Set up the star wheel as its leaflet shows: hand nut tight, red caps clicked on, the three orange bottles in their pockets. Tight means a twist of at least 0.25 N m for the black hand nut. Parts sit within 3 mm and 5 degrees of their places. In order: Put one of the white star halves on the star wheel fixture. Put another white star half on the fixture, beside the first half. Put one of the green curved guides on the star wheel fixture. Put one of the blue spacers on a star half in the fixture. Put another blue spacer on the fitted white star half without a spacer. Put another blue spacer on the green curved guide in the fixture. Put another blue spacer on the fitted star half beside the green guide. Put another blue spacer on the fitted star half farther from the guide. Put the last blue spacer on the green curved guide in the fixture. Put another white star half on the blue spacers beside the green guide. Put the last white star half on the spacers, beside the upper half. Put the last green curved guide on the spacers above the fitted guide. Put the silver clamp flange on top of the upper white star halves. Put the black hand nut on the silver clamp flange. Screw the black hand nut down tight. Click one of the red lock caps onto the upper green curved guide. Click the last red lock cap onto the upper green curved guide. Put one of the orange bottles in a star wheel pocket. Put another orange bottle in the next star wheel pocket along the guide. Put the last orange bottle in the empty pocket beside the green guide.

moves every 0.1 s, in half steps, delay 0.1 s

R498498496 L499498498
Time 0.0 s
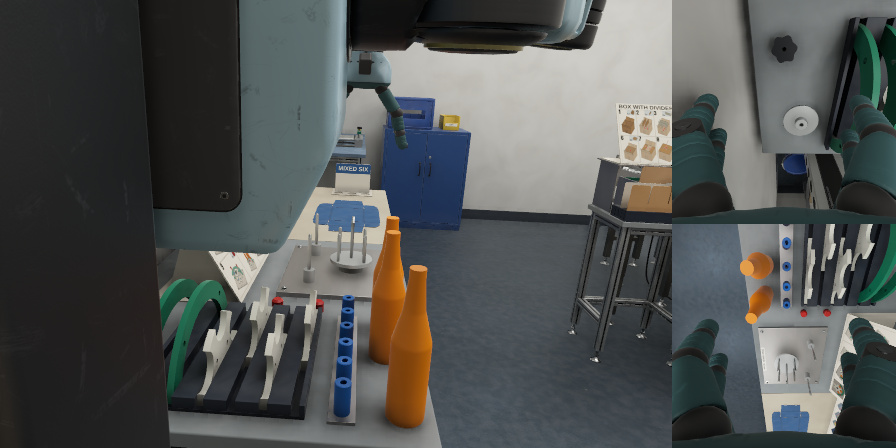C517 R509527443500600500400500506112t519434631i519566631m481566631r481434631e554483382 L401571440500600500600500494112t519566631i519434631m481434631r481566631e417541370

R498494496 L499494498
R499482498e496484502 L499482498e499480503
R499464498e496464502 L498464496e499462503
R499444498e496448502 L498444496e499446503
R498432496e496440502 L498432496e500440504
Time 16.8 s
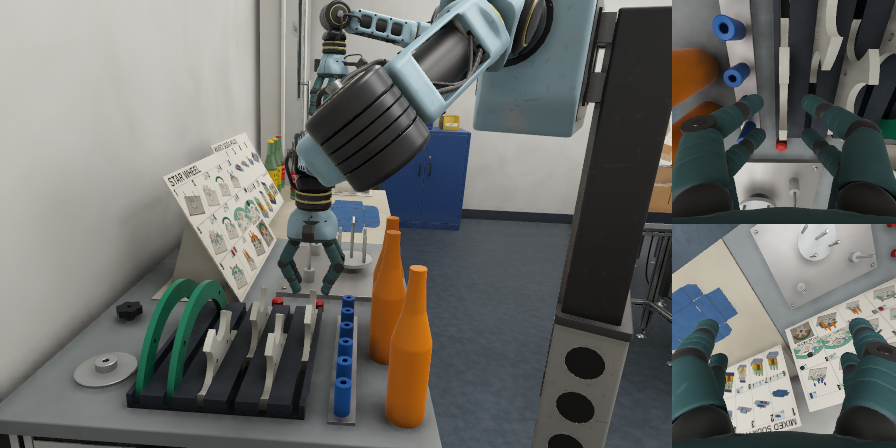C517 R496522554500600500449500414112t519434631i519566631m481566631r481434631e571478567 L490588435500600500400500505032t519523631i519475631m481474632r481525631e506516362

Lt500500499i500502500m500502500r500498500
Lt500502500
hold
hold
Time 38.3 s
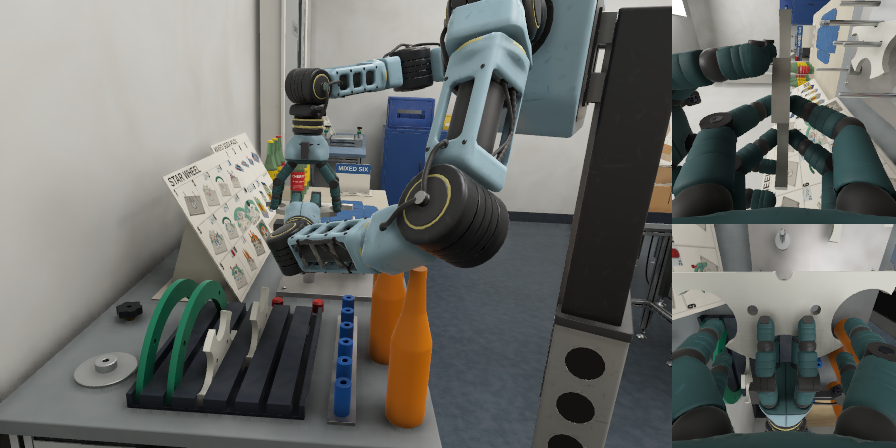C517 R485563474501600498600499495101t519442632i519559632m481559632r481441632e541496526 L486568477506498600500600502003t519509630i519490630m481490630r481509630e531539370

R503510501t500504500i500494500r500506500
Rt500508501i500489501m500489501r500511501
Rt500517501i500474501m500473501r500527501
Rt500528499i500457496m500456497r500543496
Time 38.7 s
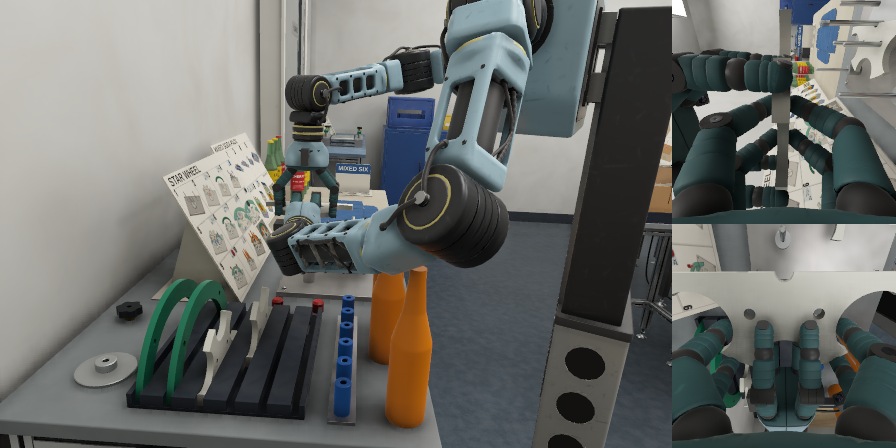C517 R485566474500600498600499495086t519449632i519552632m481552631r481449632e541497526 L486568478506498600500600502003t519509630i519490630m481490630r481509630e530539370

Rt500530497i500454493m500455494r500543493
Rt499528498i500455494m500464495r500535495
Rt499523499i500462496m500474497r500524497
Rt498518500i500470499m500482499r500515499
Rt498514501i500476500m500489500r500508500
Rt498510501i500481501m500494500r500503500 Lt500488495i500520490m500520490r500481490
R502496504t498510501i501483501m501496500r501502500 L503496497t500499500i500499500m500499500r500499500
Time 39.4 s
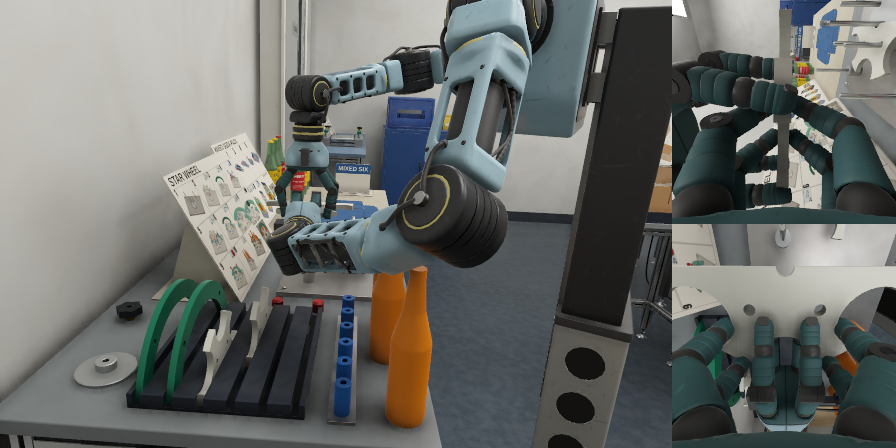C517 R485566473500600498600500495083t520451632i519550632m481542633r481460633e541498526 L486568478506498600500600502003t519509630i519490630m481490630r481510630e530539370

R502494504t498514501i501476500m501491500r501507500 L503494497t500502500i500498500m500498500r500502500
R503492503t499518500i501472499m501487499r501512499 L503492497t500504500i500496500m500496500r500504500
Ri501470499m501485499r501513499 L500492491t500510500i500491500m500491500r500510500
Rt499519500i501470499m501485499r501513499 L500496480t500511500i500490500m500490500r500511500
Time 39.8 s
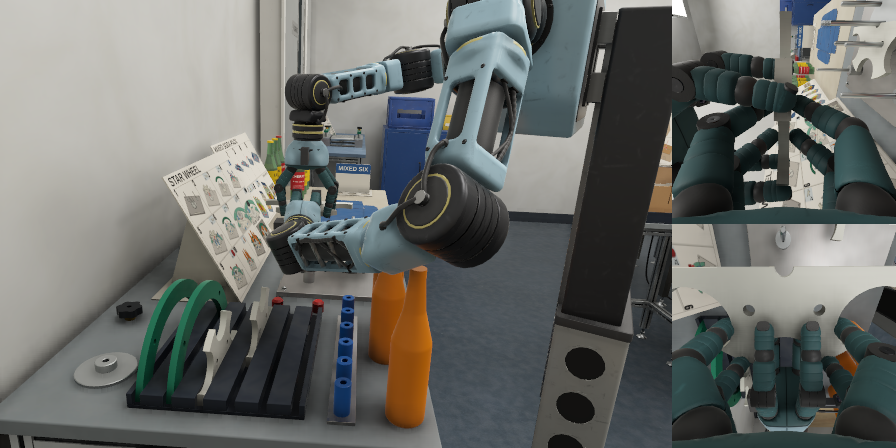C517 R485565474500600498600500495083t520451632i519550632m481542633r481459633e541497526 L486567477506498600500600502010t519513631i519487631m481487631r481513631e530539370

R503496501t498517500i501473499m501486499r501512499 L498498457t500508500i500492500m500492500r500508500
Rt498516500i501474499m501487499r501512499 L497500431t500503500i500496500m500496500e525488473
R505498502500498500500i501475500m501487500r501512500 L493502413497504503500r500501500
R510500507500494500500i501475500m501488500r501512500 L488502411492508506500
